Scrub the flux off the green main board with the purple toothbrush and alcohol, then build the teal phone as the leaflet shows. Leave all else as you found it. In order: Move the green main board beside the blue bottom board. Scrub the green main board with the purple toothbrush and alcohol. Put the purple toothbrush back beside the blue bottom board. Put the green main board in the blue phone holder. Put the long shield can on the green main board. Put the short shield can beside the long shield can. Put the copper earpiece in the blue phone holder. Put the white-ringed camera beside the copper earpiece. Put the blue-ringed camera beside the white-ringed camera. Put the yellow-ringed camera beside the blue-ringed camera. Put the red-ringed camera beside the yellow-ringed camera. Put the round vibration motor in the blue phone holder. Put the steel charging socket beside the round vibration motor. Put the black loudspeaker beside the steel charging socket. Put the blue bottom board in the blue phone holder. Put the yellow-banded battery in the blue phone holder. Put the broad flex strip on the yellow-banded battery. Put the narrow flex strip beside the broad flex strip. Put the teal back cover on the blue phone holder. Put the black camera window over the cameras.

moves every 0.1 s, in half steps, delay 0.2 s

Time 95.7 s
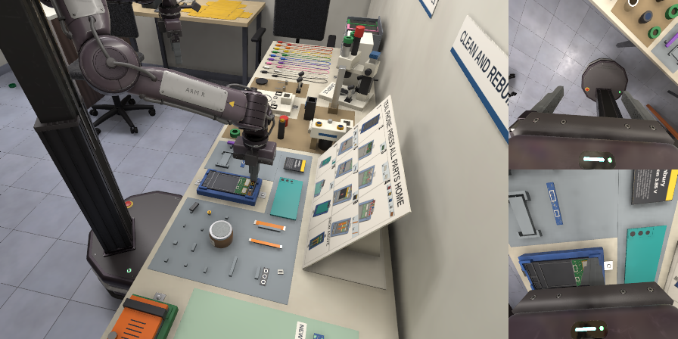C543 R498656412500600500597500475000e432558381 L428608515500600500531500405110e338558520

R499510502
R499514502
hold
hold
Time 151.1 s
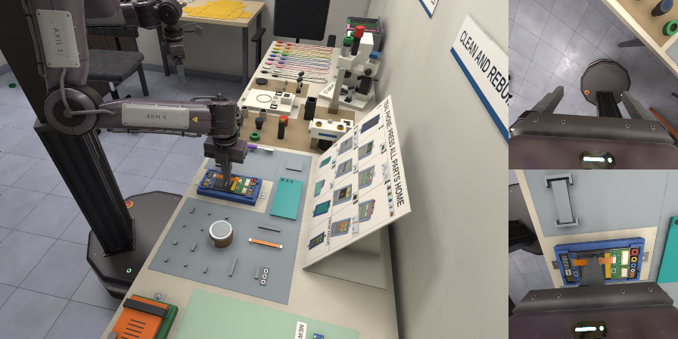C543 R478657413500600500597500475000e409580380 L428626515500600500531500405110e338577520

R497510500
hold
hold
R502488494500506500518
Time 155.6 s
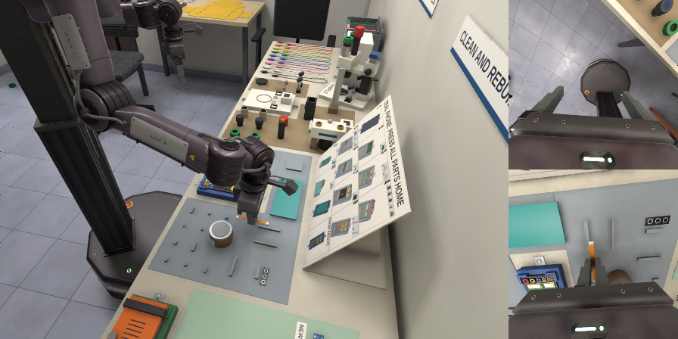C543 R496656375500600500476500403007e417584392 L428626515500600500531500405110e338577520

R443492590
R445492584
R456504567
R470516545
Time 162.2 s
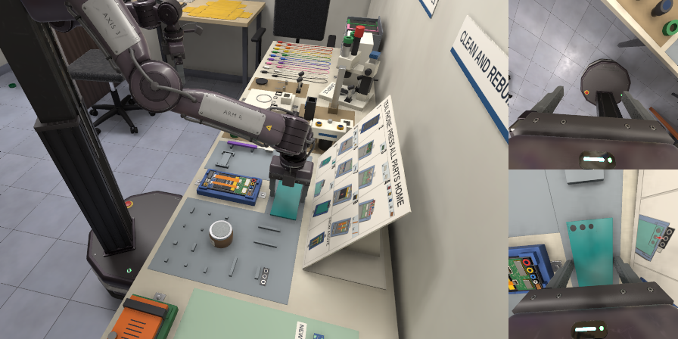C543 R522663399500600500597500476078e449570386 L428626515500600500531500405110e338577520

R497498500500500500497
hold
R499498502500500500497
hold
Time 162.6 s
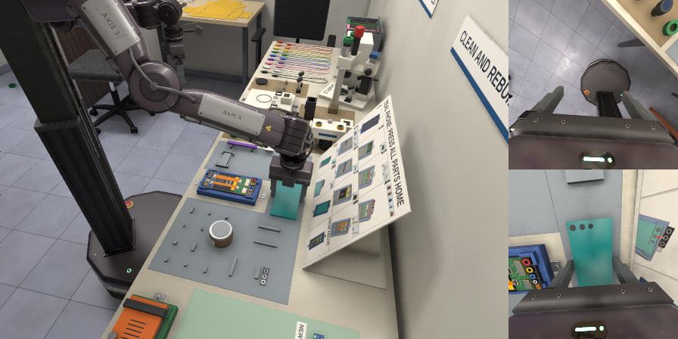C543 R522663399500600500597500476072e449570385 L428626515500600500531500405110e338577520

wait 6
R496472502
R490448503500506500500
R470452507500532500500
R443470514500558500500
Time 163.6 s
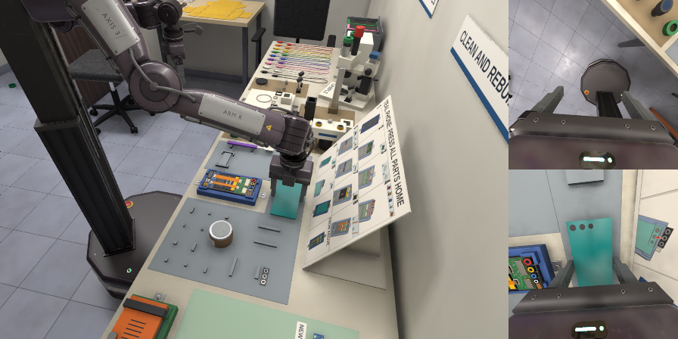C543 R522661400500600500597500476072e449570385 L428626515500600500531500405110e338577520

R428486515500572500500e428544518
R425494515500576500500e422544529
R424498517500578503500e422538539
R425500518500578503500e422532546
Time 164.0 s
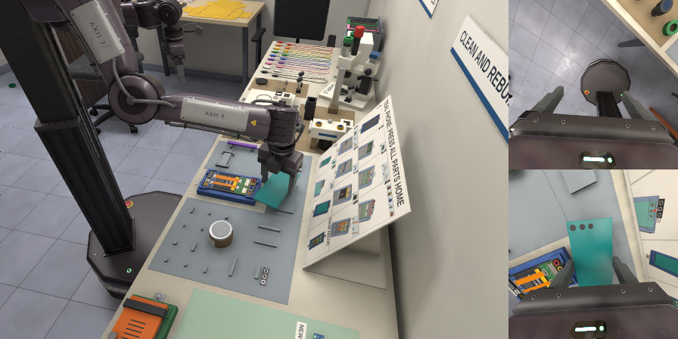C543 R513653402501600500582499442072e437577385 L428626515500600500531500405110e338577520

R425500518500578500500e412532558
R425498515500578500500e407526562
R425498515499576502500e410512552
R431500515499572502500e417500532
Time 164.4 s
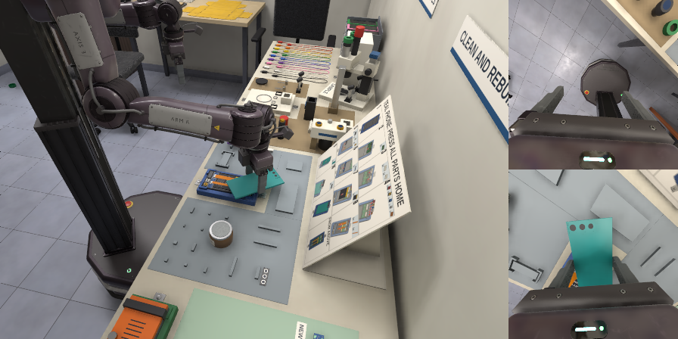C543 R497653405501600500535500407072e418584395 L428626515500600500531500405110e338577520

R446510511500556500500e438496502
R464520508500536500500
R482516504500518500500
hold
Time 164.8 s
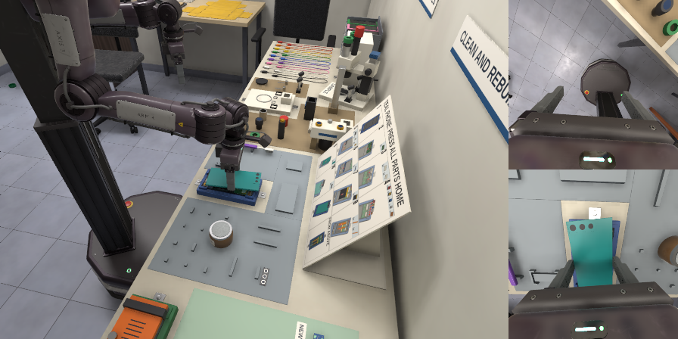C543 R482654408500600500484500401072e401585402 L428626515500600500531500405110e338577520

hold
hold
hold
hold
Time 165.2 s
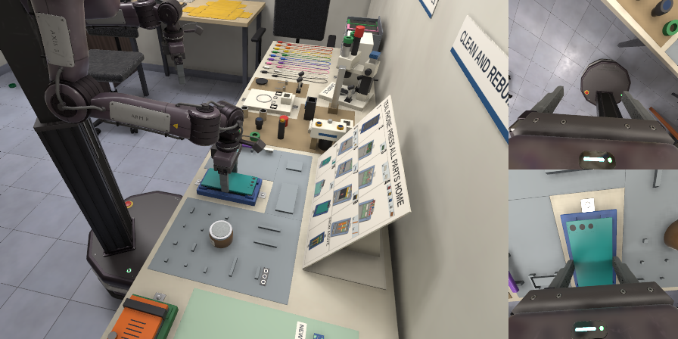C543 R480656409500600500476500403072e398585400 L428626515500600500531500405110e338577520

R498502499
R498504499
R497504500
R497504500
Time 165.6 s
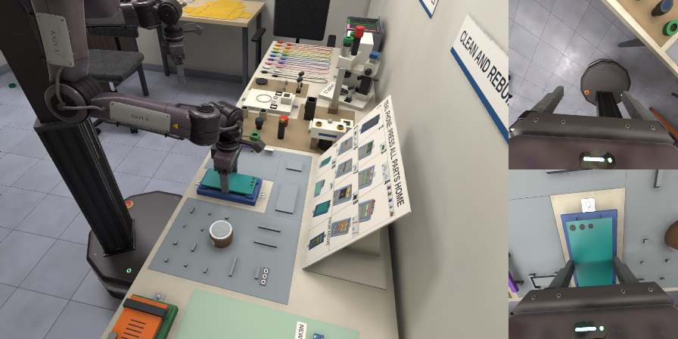C543 R480657409500600500476500403072e398585400 L428626515500600500531500405110e338577520

hold
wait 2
R500498500500500500505
hold
hold
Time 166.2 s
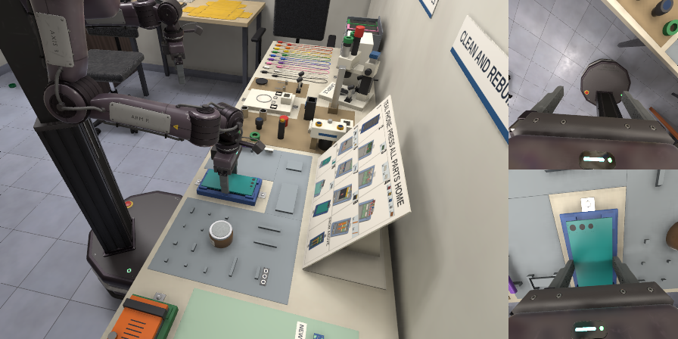C543 R480657409500600500476500403072e398585399 L428626515500600500531500405110e338577520

R497500500
R497494500
R497486500
R500486500
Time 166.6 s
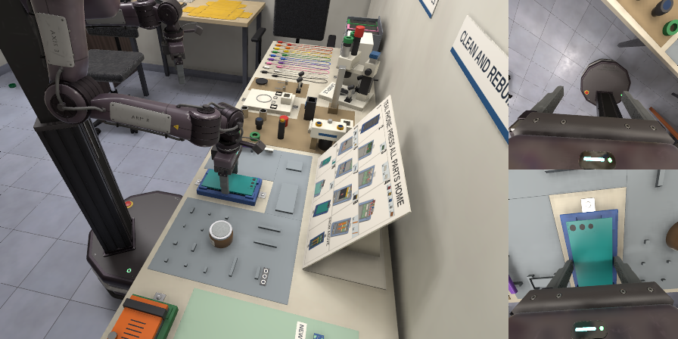C543 R480657409500600500476500403077e398585399 L428626515500600500531500405110e338577520

hold
hold
R497500500500500500460
R497500500500500500460
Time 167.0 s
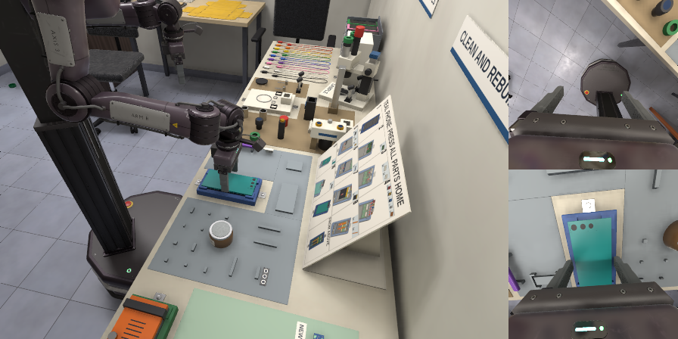C543 R480655409500600500476500403077e398585401 L428626515500600500531500405110e338577520

R498498499500500500460
R498498499
hold
R497500500500500500467
hold
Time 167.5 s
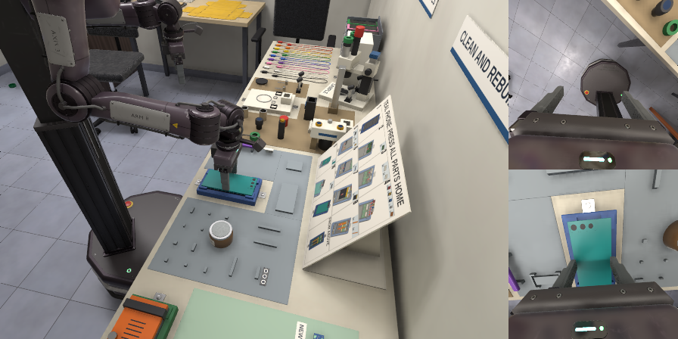C543 R480655409500600500476500403056e398585401 L428626515500600500531500405110e338577520

hold
hold
hold
hold
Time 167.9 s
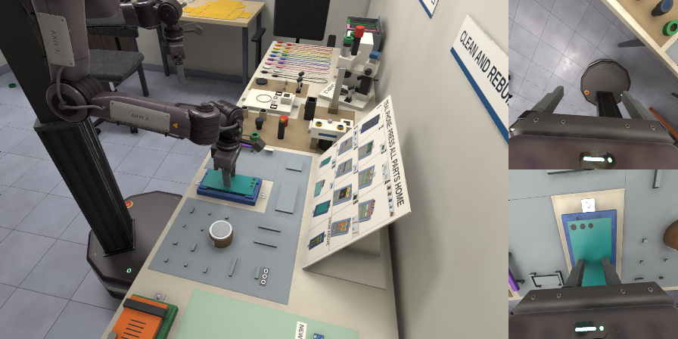C543 R480656409500600500476500403030e398585401 L428626515500600500531500405110e338577520

R500502500
R500506500
R497508500
R497508500
R497512500
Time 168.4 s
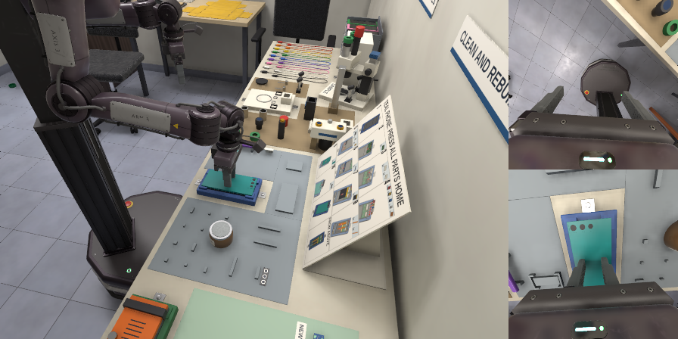C543 R480656409500600500476500403030e398585401 L428626515500600500531500405110e338577520

R497514500
R497516500
R497516500
hold
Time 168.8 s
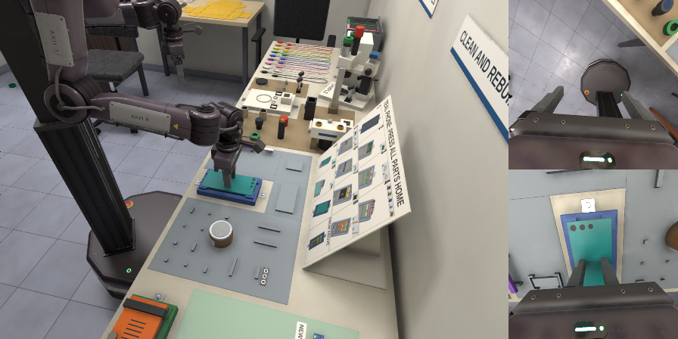C543 R480657409500600500476500403030e399585399 L428626515500600500531500405110e338577520

hold
R501492496500500500526
R505472484
R516466449
R522478419
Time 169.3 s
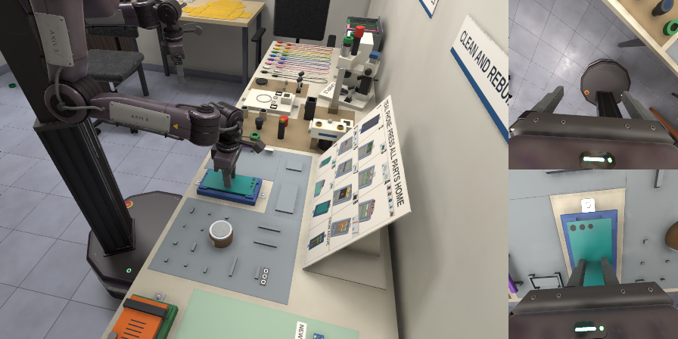C543 R481656408500600500476500403030e399585402 L428626515500600500531500405110e338577520

R530490402
R534496397
R535500396
R535500398
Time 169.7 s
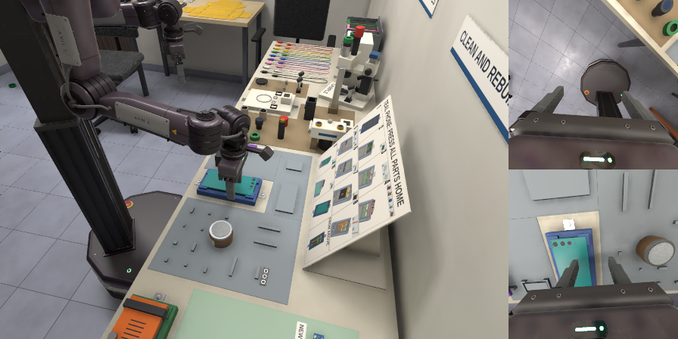C543 R486652393500600500476500403056e405586405 L428626515500600500531500405110e338577520

R535498398e555486439
R533498399e551480431
R531498398e549472429
R533500399
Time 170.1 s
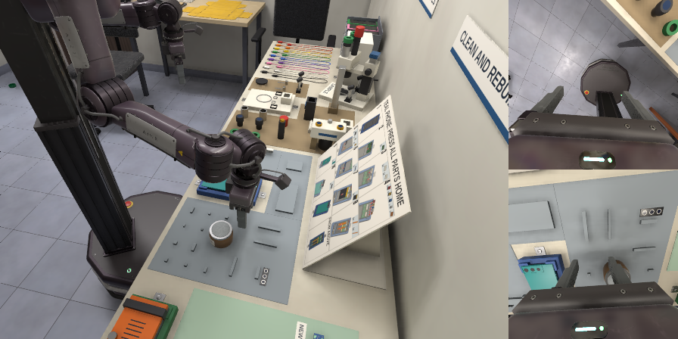C543 R494652370500600500476500403056e417585395 L428626515500600500531500405110e338577520

R533508404
R530520412
R520532437
R510538465
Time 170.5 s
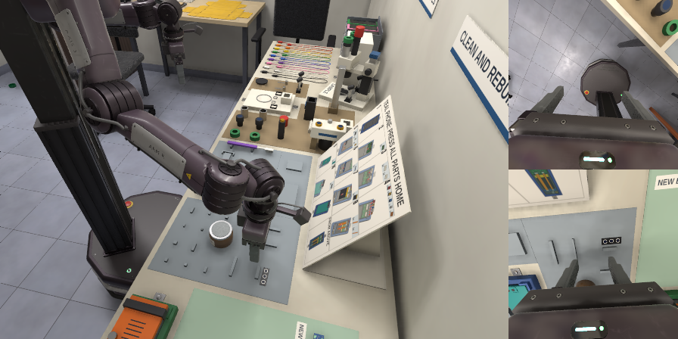C543 R501653348500600500476500403056e428577380 L428626515500600500531500405110e338577520

R501526488
R498508499
hold
hold
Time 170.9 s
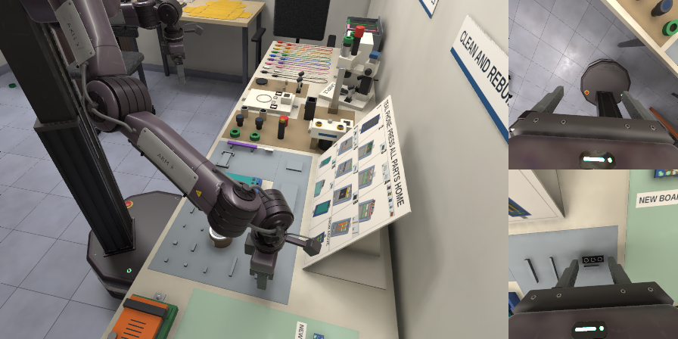C543 R505660338500600500476500403056e434572373 L428626515500600500531500405110e338577520

hold
R499498502
hold
R500496503
hold
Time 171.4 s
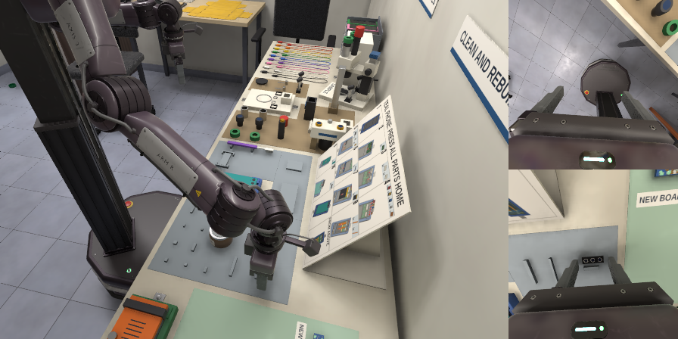C543 R505661338500600500476500403056e434572373 L428626515500600500531500405110e338577520

R498498503
hold
hold
R499508502
R499518502500502500497
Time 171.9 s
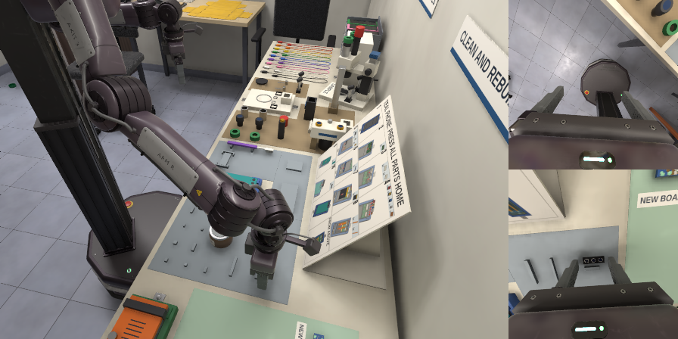C543 R505661339500600500476500403056e434572373 L428626515500600500531500405110e338577520

R497514500
R497508500500500500500
hold
hold
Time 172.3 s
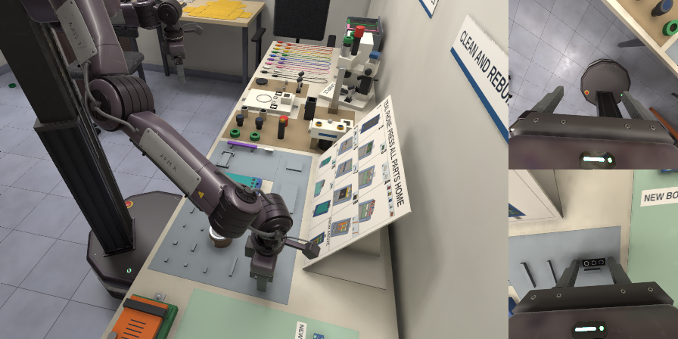C543 R505664339500600500475500403056e435571373 L428626515500600500531500405110e338577520

R499500502500500500497
hold
R497500500500500500497
hold
